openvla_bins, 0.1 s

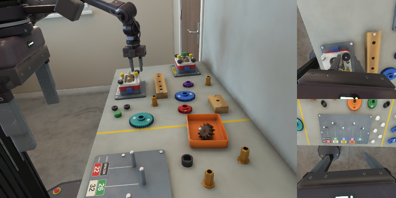R -165 25 305, 9 87 49, 14 48 -87, 110. L -62 -158 1057, 10 87 49, 98 1 -21, 36. Base. Camera 470, -9 -87 -49

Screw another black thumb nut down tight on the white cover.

128 128 128 128 128 128 255 124 125 118 125 102 114 84 128 128 128
